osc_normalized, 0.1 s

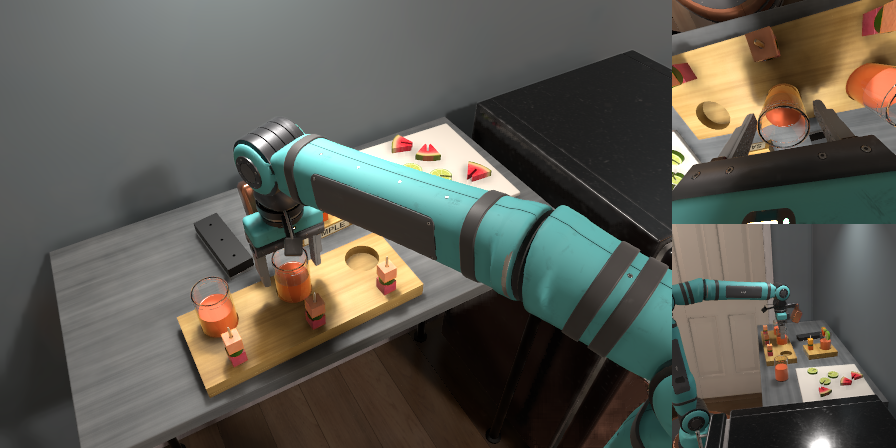R 500 262 963, 0 0 -100, -20 98 0, 78. Base. Camera -83 330 1625, 69 -18 -70, -29 -96 -5

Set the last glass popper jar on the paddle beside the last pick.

[0.003, -0.007, 0.061, 0.000, 0.000, 0.000, -0.42, 0.000, 0.000, 0.000]
